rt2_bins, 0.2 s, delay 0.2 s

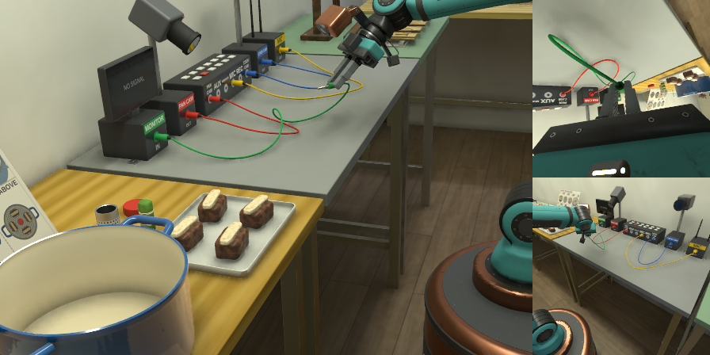R 449 274 977, 23 70 -68, -95 30 -1, 13. Camera -570 1464 1439, 67 -62 -41, -70 -71 -6

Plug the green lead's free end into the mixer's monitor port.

0 151 121 127 128 128 106 255
